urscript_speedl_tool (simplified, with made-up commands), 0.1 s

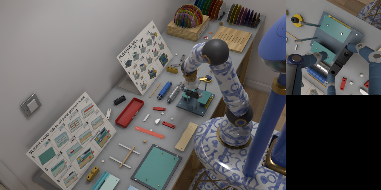R 180 1146 1069, 17 94 28, -51 33 -79, 61, tips 0 -23 143, 43 17 146, -44 18 146. Base. Camera 1290, -7 73 68, 100 9 0

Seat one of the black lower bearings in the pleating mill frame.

speedl(in_tool([0.002, 0.004, 0.012, 0.00, 0.00, 0.00]), a=5)
rq_move(172)
set_thumb([0.000, 0.000, 0.000])
set_index([0.000, 0.000, 0.000])
set_middle([0.000, 0.000, 0.000])
set_base([0.000, 0.000, 0.00])
